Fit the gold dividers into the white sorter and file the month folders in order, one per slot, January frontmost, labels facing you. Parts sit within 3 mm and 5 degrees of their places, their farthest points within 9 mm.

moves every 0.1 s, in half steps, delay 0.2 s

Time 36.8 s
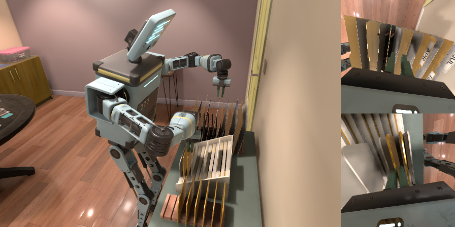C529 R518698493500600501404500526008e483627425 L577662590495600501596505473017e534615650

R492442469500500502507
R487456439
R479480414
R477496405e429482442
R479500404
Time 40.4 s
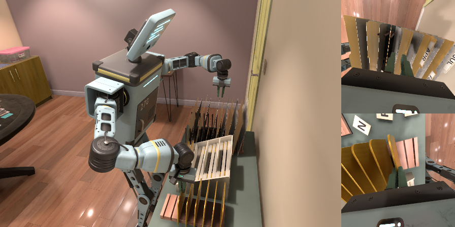C529 R504699425496600502404496526004e437619398 L577662590495600501596505473017e534615650

R499394506499500496500e483462495
R503392516499500496500e493460497
R517400538
R528412556
R541426570
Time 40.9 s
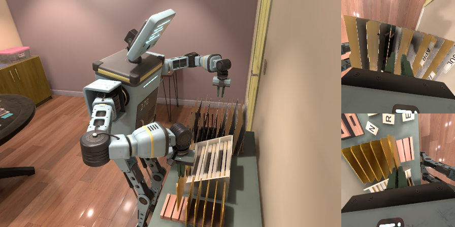C529 R504673426499600501404499526004e433611397 L577662590495600501596505473017e534615650

R549438579
R550458588e588474529
R550476597e590478535
R541494602e589486541
R533508606
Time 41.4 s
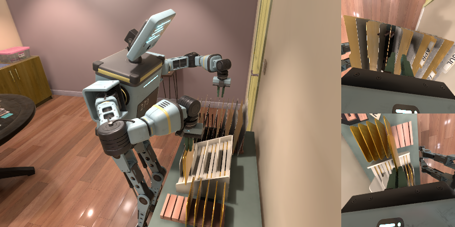C529 R515655446499600501404499526004e452603402 L577662590495600501596505473017e534615650

R527528603
R523546595
R521568584
R519580574
R515588562
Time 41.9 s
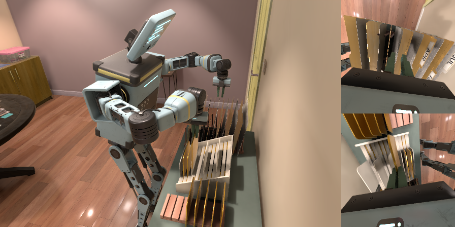C529 R524660474499600501404499526004e474604414 L577662590495600501596505473017e534615650

R512586553e538540540
R508572533
R505550515
R501526504
hold
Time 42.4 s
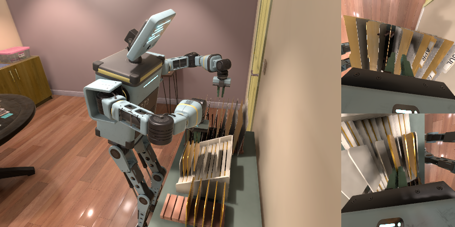C529 R528682490499600501404499526004e486615425 L577662590495600501596505473017e534615650

R500500500
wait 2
R502502498
R504506497
R506510497
R506510499
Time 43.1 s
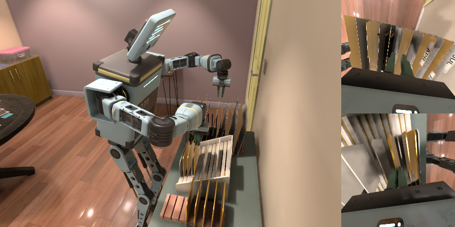C529 R528685490499600501404499526004e486617426 L577662590495600501596505473017e534615650

R504510499
R502510500
R500510500
R500510500
R498512502500500500500
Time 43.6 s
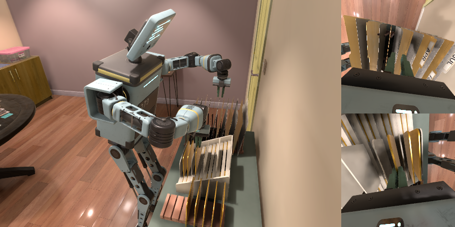C529 R529688490499600501404499526004e486618426 L577662590495600501596505473017e534615650

R498512502
R498512500
R498510500
R498510500
R498512502
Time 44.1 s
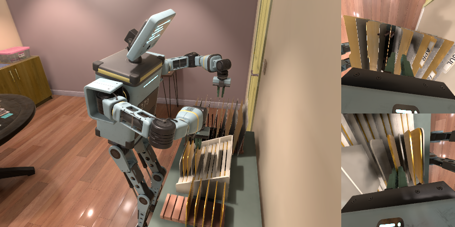C529 R529691490500600501404500526004e487620427 L577662590495600501596505473017e534615650

R498512502
R498512500
hold
hold
R498508500
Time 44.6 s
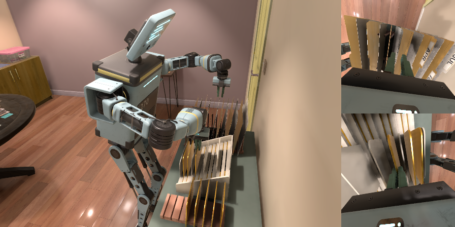C529 R529693490500600501404500527004e486621427 L577662590495600501596505473017e534615650

R498504500500500500510
R498502500500500500505
hold
R502500500
R502498500
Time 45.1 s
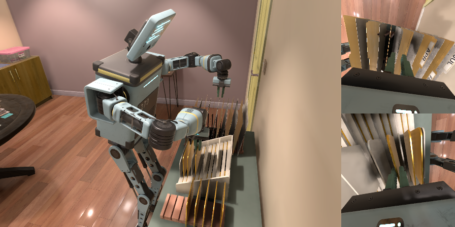C529 R528693490500600501404500527007e486621427 L577662590495600501596505473017e534615650

R500488500
R500474498
R498456486
R492444469500500502507
R485460438
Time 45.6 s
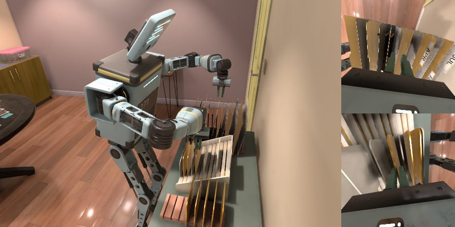C529 R529691490500600501404500526007e486620426 L577662590495600501596505473017e534615650

R481486414
R476502403500500502500e435490443
R477506405
R477508407500500502500
R477508405501500504500
